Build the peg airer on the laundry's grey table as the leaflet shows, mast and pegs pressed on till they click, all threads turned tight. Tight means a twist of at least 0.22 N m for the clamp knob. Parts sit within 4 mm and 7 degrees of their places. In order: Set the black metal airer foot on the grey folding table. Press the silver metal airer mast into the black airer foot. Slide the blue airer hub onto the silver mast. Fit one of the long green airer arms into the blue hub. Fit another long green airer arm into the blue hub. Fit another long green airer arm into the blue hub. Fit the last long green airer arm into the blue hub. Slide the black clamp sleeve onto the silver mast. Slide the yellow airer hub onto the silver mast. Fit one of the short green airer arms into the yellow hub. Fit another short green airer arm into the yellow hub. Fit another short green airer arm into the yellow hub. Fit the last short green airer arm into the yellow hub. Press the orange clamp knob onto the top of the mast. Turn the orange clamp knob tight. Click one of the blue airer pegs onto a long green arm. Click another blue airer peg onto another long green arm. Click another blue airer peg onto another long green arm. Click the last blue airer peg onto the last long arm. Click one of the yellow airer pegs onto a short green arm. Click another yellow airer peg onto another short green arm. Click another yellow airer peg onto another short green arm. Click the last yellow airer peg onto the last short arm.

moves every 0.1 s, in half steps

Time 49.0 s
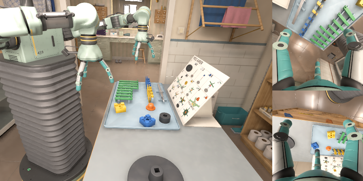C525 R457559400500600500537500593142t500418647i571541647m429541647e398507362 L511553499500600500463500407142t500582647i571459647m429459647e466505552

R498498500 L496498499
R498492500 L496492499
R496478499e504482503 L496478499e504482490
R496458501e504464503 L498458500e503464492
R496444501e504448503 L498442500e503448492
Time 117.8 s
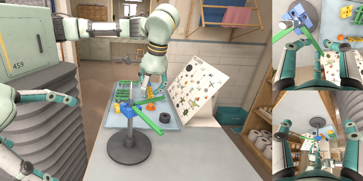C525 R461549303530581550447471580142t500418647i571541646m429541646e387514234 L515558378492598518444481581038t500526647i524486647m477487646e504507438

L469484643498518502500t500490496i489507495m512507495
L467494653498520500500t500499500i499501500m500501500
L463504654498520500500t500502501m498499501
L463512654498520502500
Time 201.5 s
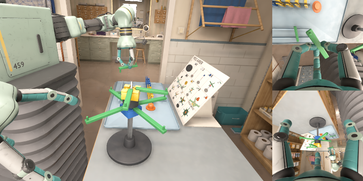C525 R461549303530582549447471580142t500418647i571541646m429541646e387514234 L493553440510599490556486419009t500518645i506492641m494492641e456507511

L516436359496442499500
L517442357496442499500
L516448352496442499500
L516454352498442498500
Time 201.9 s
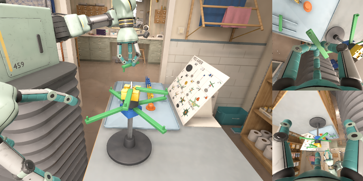C525 R461549303530582549447471580142t500418647i571541646m429541646e387514234 L496544418513599492578485439009t500518645i506492641m494492641e479497492

L516462351498440498500
L517470353496442497500
L515486369496446497500
L511500390496456497500
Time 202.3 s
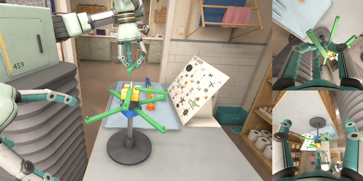C525 R461549303530582549447471580142t500418647i571541646m429541646e387514234 L500539390517599497595483473009t500518645i506492641m494492641e495490464

L506516428498470498500
L503526460498482500500
L502520486
hold
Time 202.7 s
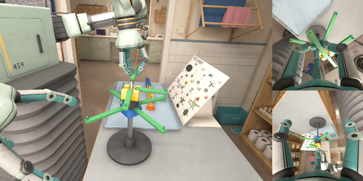C525 R461549303530582549447471580142t500418647i571541646m429541646e387514234 L500542382517599498597483483009t500518645i506492641m494492641e499492453

hold
hold
L498498502
hold
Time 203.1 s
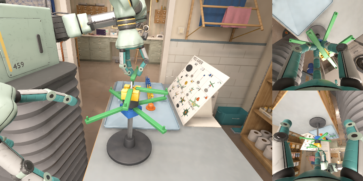C525 R461549303530581549447471580142t500418647i571541646m429541646e387514234 L501543382517598498597483484009t500518645i506492641m494492641e499492453

hold
L497500506
L497500508
hold
hold
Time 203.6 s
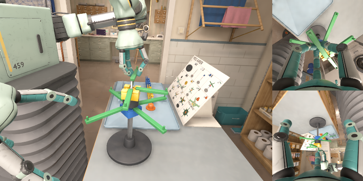C525 R461549303530582549447471580142t500418647i571541646m429541646e387514234 L500543383517598498597483483009t500518645i506492641m494492641e499493453

hold
L498500502498496498500
L496504501498492498500
L496508501498492498500
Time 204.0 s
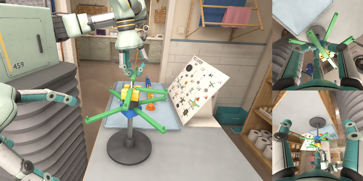C525 R461549303530581549447471580142t500418647i571541646m429541646e387514234 L500544383518598498597482486009t500518645i506492641m494492641e499493453

L495510503
L497512504
L498514502
L498510502
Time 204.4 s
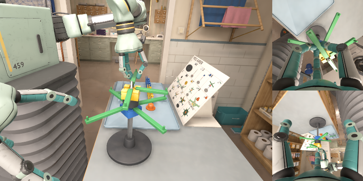C525 R461549303530582549447471580142t500418647i571541646m429541646e387514234 L500546383518598498597481488009t500518645i506492641m494492641e500495453

hold
L498500502
hold
hold
L499506504
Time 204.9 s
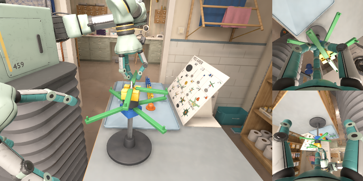C525 R461549303530581549447471580142t500418647i571541646m429541646e387514234 L500547382519598498597481488009t500518645i506492641m494492641e500495453

L499512504
L497516504
L498512502i482514485m518514485
Lt500482491i489510491m511510491
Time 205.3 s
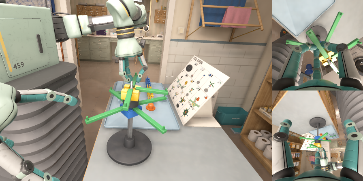C525 R461549303530582549447471580142t500418647i571541646m429541646e387514234 L500550383518598498597481488009t500518645i505492641m494492641e500497453

Lt500495497i503502500m498502500
Lt500504501i513496505m487496505
Lt500506501i515495505m485495505
Lt500505501i516496505m484495505
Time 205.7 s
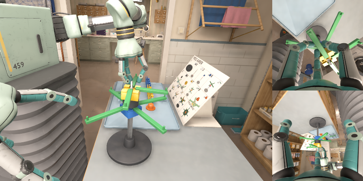C525 R461549303530581549447471580142t500418647i571541646m429541646e387514234 L500550382519598498597481488022t500521646i514490645m486489645e500497453

Li509498503m490498503
Lt500501501i502500501m497500501
L497498504t500504501i502499500m497499500
L499498508t500503500
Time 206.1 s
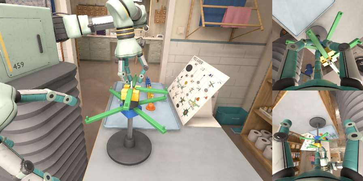C525 R461549303530582549447471580142t500418647i571541646m429541646e387514234 L500550382518598498597481488035t500525647i522488647m478487647e500497453

L500498512
hold
L499498508
hold
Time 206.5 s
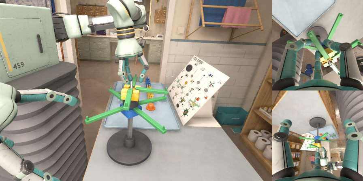C525 R461549303530582549447471580142t500418647i571541646m429541646e387514234 L500550384519598498597481488039t500527647i524487647m476486647e500497454

hold
Lm501500500
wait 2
L493476503
L491452507500498500500i498501500m501501500
L486430522500490500500t500495498i492504497m507504497
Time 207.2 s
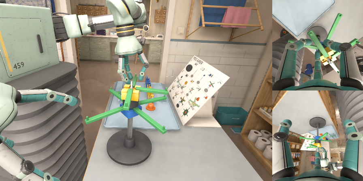C525 R461549303530582549447471580142t500418647i571541646m429541646e387514234 L500548384519598498597481488039t500527647i524487647m476486647e500495454

L482426544500478500500t500497500i498501500m502501500
L478446581498456502500t500494498i492504497m508505497
L476474614498438502500t500500501i502499501m499499501
L476508640497424504500
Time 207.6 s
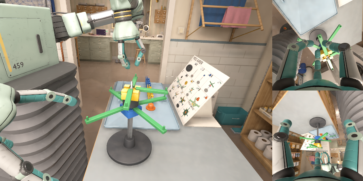C525 R461549303530581550447471580142t500418647i571541646m429541646e387514234 L497537393519598500598481504027t500523645i518490646m482489645e495490464

L476532648497420504500
L478552650497418504500m498499501
L479564646499420504500
L480574641500420502500
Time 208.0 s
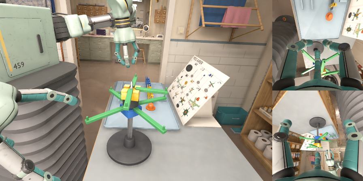C525 R461549303530582549447471580142t500418647i571541646m429541646e387514234 L494543418515599506585484550032t500524647i521488647m479488647e484498486

L480580637500424502500
L481588633500426502500
L482594629498428502500
L482600625498432502500
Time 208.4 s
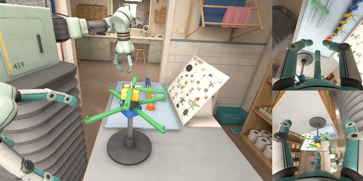C525 R461549303530581549447471580142t500418647i571541646m429541646e387514234 L491558442509599511554486583032t500524647i521488647m479488647e466509505

L483606619498434502500
L485614609500440502500
L487620599500446502500
L488618579500456500500
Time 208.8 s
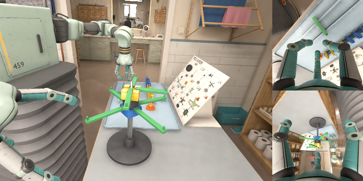C525 R461549303530582549447471580142t500418647i571541646m429541646e387514234 L489578462503599512518488598032t500524647i521488647m479488647e448515515

L490610557500468500500
L492588533500482500500
L495564515500492500500
L497536506
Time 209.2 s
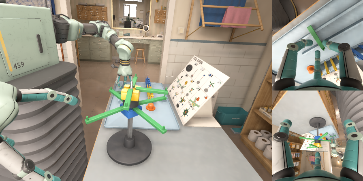C525 R461549303530582549447471580142t500418647i571541646m429541646e387514234 L488597472500599512500488599032t500524647i521488647m479488647e445517516

hold
hold
hold
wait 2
L500496498
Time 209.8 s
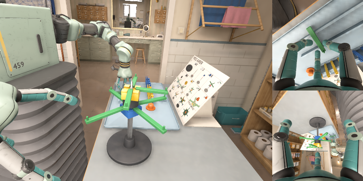C525 R461549303530582549447471580142t500418647i571541646m429541646e387514234 L487599472500599512500488599032t500524647i521488647m479488647e445517516

L501496496
hold
hold
hold
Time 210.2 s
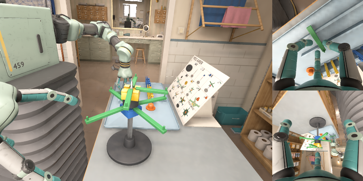C525 R461549303530582549447471580142t500418647i571541646m429541646e387514234 L488599472500599512500488599032t500524647i521488647m479488647e445517516

L496512499500498500500
L496526499i499500500m501501500
L496538499t500495499i494503498m506504498
L496538499t500497500i497502500m503502500
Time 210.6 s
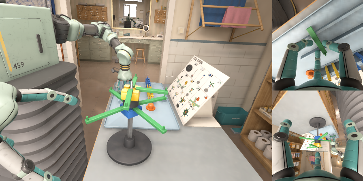C525 R461549303530582549447471580142t500418647i571541646m429541646e387514234 L488603472500599512499488599030t500523646i520488646m480489647e447519516

L498530500t500495498i493504497m507504497
L498518500t500487495i484509492m516509492
L498508500t500498499i498501499m502501499
Lt500494498i495503498m505504498
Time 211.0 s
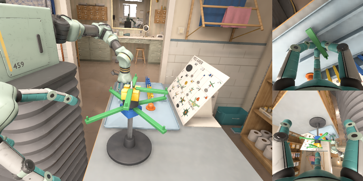C525 R461549303530582549447471580142t500418647i571541646m429541646e387514234 L488607472500599512499488599015t500519645i511492643m489492643e448520515

Lt500490496i493507496m508507496
Lt500486494i488509493m512509492
Lt500479489i480514486m520514485
Lt500477487i479515483m521515483
